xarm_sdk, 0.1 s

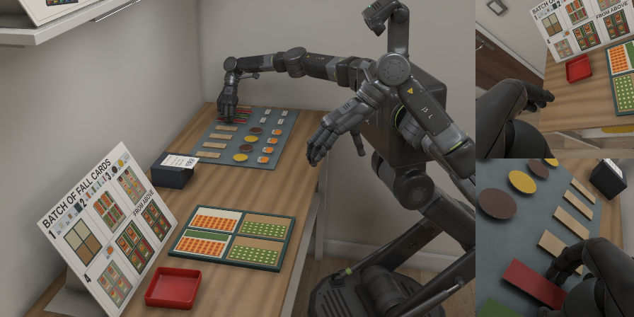R 445 -608 823, 1 1 -100, 43 90 2, 36, tips 15 21 124, 24 72 125, 6 72 125, -10 40 66, -21 39 60. L 360 421 1168, 0 0 -100, -100 0 0, 96, tips 15 12 123, 21 -106 124, 4 -106 125, -13 -107 122, -28 -104 102. Base. Camera 742 1433 1725, -14 -87 -47, -99 17 -3
right.set_servo_cartesian([445.1, -608.4, 822.9, 179.1, 0.3, 154.8])
right.set_gripper_position(318)
right.move_thumb(15.2, 21.3, 124.2)
right.move_index(23.5, 72.0, 125.3)
right.move_middle(6.2, 72.4, 125.1)
right.move_ring(-9.5, 40.2, 66.4)
right.move_little(-21.3, 39.0, 59.7)
left.set_servo_cartesian([360.0, 421.1, 1167.7, 179.9, 0.0, -90.0])
left.set_gripper_position(850)
left.move_thumb(15.1, 12.0, 123.1)
left.move_index(21.1, -105.7, 124.2)
left.move_middle(4.0, -106.2, 125.3)
left.move_ring(-12.5, -106.9, 121.6)
left.move_little(-28.1, -104.4, 102.2)
base.move(0.0, 0.0, 0.0)

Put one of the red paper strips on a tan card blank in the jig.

right.set_servo_cartesian([444.3, -608.0, 820.8, 179.4, 0.3, 154.8])
right.set_gripper_position(315)
right.move_thumb(15.2, 21.1, 124.3)
right.move_index(23.8, 72.3, 125.4)
right.move_middle(6.2, 72.3, 125.5)
right.move_ring(-10.1, 40.2, 66.2)
right.move_little(-21.5, 38.5, 59.6)
left.set_servo_cartesian([359.5, 421.9, 1167.8, 180.0, -0.1, -90.0])
